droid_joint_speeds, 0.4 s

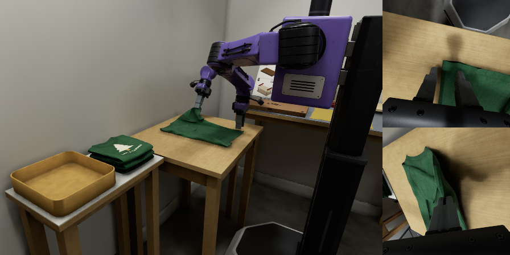R joints 83 46 73 75 108 65 -5, 575 -197 814, 0 54 -84, -1 -84 -54, 3. L joints 83 -22 64 72 -67 -79 119, 324 -192 759, 0 1 -100, -1 100 1, 34. Torso joints 733. Base. Camera -11 920 1149, 46 -82 -34, -87 -50 4

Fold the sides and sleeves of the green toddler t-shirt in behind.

[0.00, 0.00, 0.00, 0.00, 0.00, 0.00, 0.00, 0.95, -0.19, -0.01, 0.04, -0.13, -0.11, -0.14, 0.06, 0.63, 0.000, 0.000, 0.000, 0.000]
